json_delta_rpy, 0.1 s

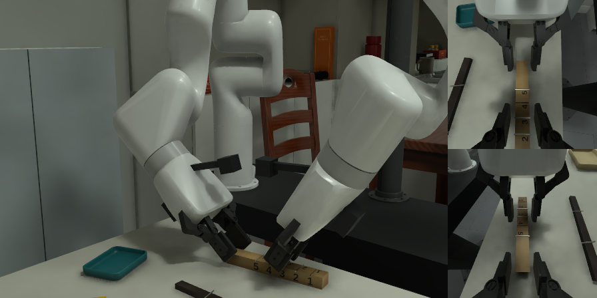R 402 -11 34, -14 72 -68, 98 19 -1, 34. L 382 89 44, 9 -51 -85, -98 -18 0, 36. Camera 938 516 340, -69 -69 -21, -71 71 -1

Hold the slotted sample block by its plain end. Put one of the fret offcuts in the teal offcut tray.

{"right": {"position": {"x": 0.1, "y": 0.0, "z": -0.4}}, "left": {"position": {"x": 0.0, "y": 0.1, "z": -0.4}}}
